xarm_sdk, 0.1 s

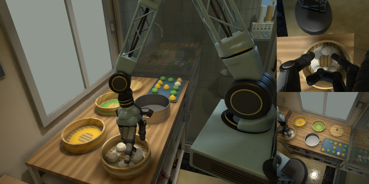R 416 190 104, -20 1 -98, -13 99 4, 54, tips 0 -38 175, 30 129 153, 0 39 178, -30 -25 119. Camera 11 672 654, 55 -70 -45, -81 -58 -8
arm.set_servo_cartesian([416.5, 190.2, 103.8, 177.8, -11.1, -171.9])
arm.set_gripper_position(299)
arm.move_thumb(0.0, -38.2, 175.3)
arm.move_index(30.3, 128.9, 152.9)
arm.move_middle(0.0, 38.6, 178.2)
arm.move_ring(-30.3, -25.3, 119.3)

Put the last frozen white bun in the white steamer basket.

arm.set_servo_cartesian([429.2, 136.6, 121.0, 177.9, -11.8, -173.9])
arm.move_thumb(0.0, -38.5, 175.3)
arm.move_index(30.3, 129.0, 152.8)
arm.move_middle(0.0, 38.6, 178.1)
arm.move_ring(-30.3, -25.2, 119.2)
